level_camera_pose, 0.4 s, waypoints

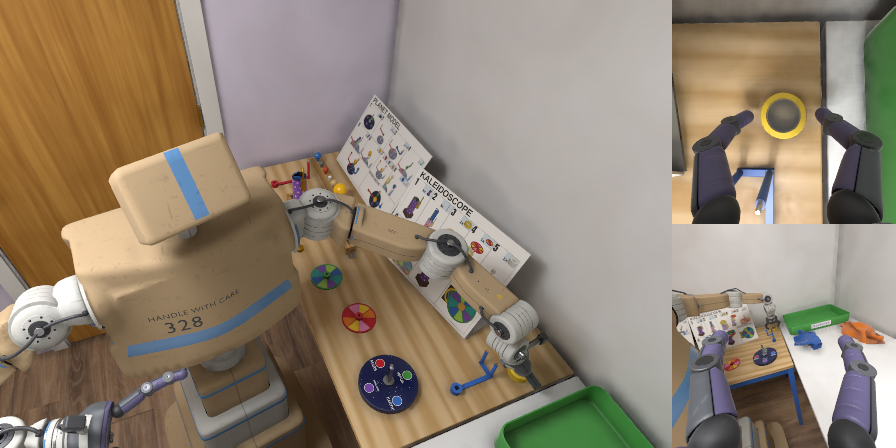R -231 714 282, 98 7 19, 17 21 -96, 126, tips 0 -74 146, 0 74 147. L 499 1067 568, 46 86 20, 40 0 -92, 73, tips 0 45 146, 0 -44 146. Base. Camera 1098, 1 70 71, 100 -2 0
R442679321598507519517521404126t500500500i500500500 L625767392546586520540500408073t500500500i500500500 B500500500

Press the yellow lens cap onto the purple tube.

R442679321598507519517520404126 L625770392546586520540500408073
